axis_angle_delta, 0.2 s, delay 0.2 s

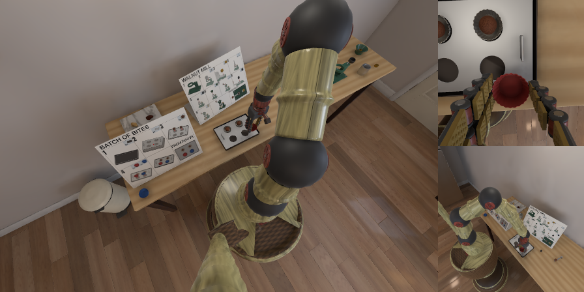R 392 -233 91, 0 -1 -100, 3 -100 1, 48. Base. Camera 29 162 931, 36 -18 -91, -44 -90 0

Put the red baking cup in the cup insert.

position: 0.9 9.7 -0.6; rotation: 0.91 -0.40 0.13 0.6; gripper: 4.7
